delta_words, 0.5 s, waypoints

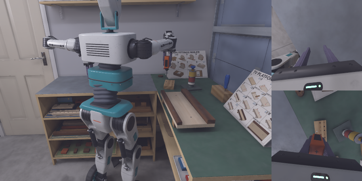R 278 342 1514, -1 100 -1, 88 0 -48, 42. L -425 440 1503, 0 100 0, 19 0 98, 60. Base. Camera 542, -1 36 93, 100 2 0

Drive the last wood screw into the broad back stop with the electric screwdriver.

R right 1 down 18 away 2 tipaway 0 close 10 L left 1 tipaway 0 B500500500
